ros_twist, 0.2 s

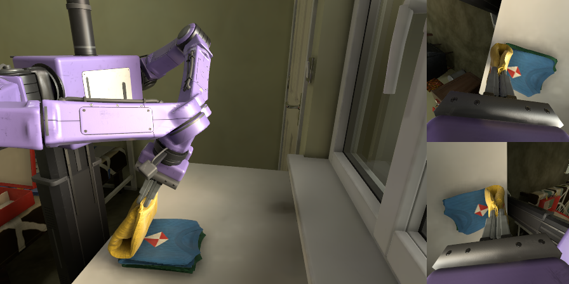R 401 -229 947, -47 -6 -88, -84 -27 47, 5. L 361 -128 933, -42 -23 -88, 84 27 -47, 7. Base. Camera 725 -648 1258, -34 88 -33, 93 36 1

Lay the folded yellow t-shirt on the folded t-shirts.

right_twist: {linear: {x: 0.066, y: 0.019, z: -0.044}, angular: {x: -0.06, y: 0.19, z: 0.00}}
right_gripper: {position: 0.003}
left_twist: {linear: {x: 0.061, y: 0.022, z: -0.044}, angular: {x: -0.07, y: 0.21, z: 0.00}}
left_gripper: {position: 0.002}
cmd_vel: {linear: {x: 0.000, y: 0.000}, angular: {z: 0.00}}
